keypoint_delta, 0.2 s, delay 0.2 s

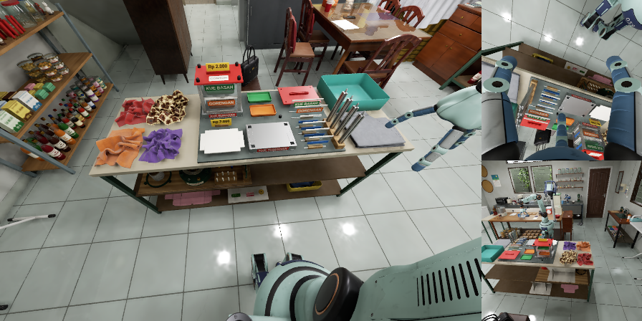R 468 327 267, 0 100 0, -100 0 5, 142, tips 0 -82 147, 71 41 147, -71 41 147. Base. Camera 1507, 0 84 55, 100 0 0

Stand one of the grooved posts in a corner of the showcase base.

R500500501499501500499500500 B484485580
